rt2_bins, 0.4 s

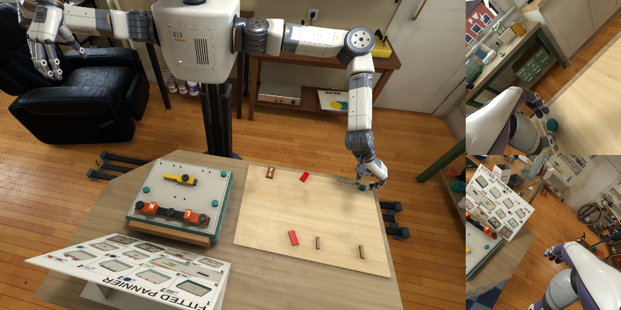R 408 -265 451, 0 0 -100, 100 0 0, 96, tips 15 -12 123, 21 106 124, 4 106 125, -13 107 122, -28 104 102. L 359 721 42, 0 0 -100, -18 -98 0, 35, tips 15 -22 125, 24 -72 125, 7 -72 125, -10 -40 66, -21 -39 59. Base. Camera 889 315 772, -61 -13 -78, -21 98 -1

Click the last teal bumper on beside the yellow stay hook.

0 128 128 128 128 128 128 0 128 128 128 128 128 128 128 128 128 128 128 128 128 128 128 128 128 115 128 128 129 210 128 122 128 128 136 127 128 135 128 127 128 129 128 128 128 128 128 128
